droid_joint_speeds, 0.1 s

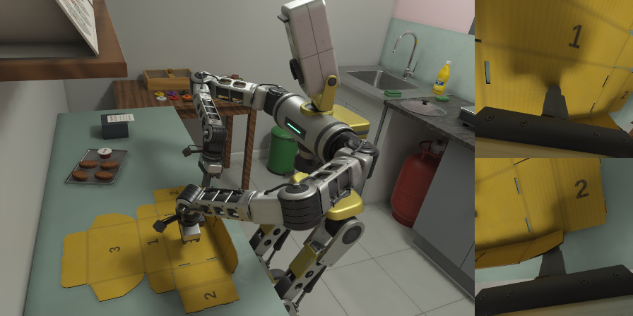R joints 96 44 -111 129 70 -67 95, 360 -114 39, 22 12 -97, -6 -99 -14, 0. L joints 92 29 -110 86 109 -55 45, 481 61 15, -3 -35 -94, -7 -93 35, 0. Torso joints 349. Base. Camera 703 813 742, -39 -78 -49, -91 41 7

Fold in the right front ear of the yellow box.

[-0.02, -0.21, 0.17, -0.65, 0.57, 0.06, -0.60, 1.00, 0.01, 0.01, 0.00, 0.01, 0.00, -0.01, 0.00, 1.00, -0.006, 0.000, 0.000, 0.00]
